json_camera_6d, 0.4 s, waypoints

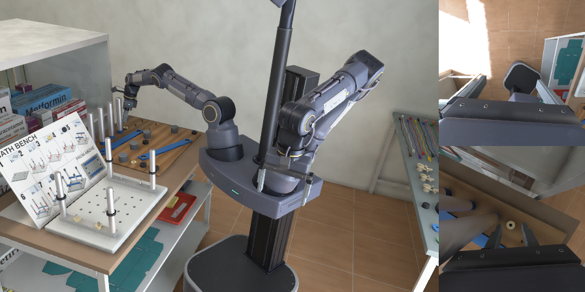R -518 -154 1941, -31 85 41, -18 -48 86, 42. L 168 129 958, -8 88 47, -91 -26 33, 110. Base. Camera 1618, 8 -88 -47
{"right": {"position": [-0.518, -0.154, 1.941], "rotation": [-0.931, -0.194, -0.309, -0.183, -0.482, 0.857], "gripper": 0.042}, "left": {"position": [0.168, 0.129, 0.958], "rotation": [-0.415, 0.399, -0.818, -0.906, -0.261, 0.333], "gripper": 0.110}, "base": [0.000, 0.000, 0.000]}

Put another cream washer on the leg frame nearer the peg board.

{"right": {"position": [-0.516, -0.110, 1.959], "rotation": [-0.931, -0.194, -0.308, -0.183, -0.483, 0.856], "gripper": 0.042}, "left": {"position": [0.168, 0.129, 0.958], "rotation": [-0.415, 0.399, -0.817, -0.906, -0.261, 0.333], "gripper": 0.110}, "base": [0.000, 0.000, 0.000]}
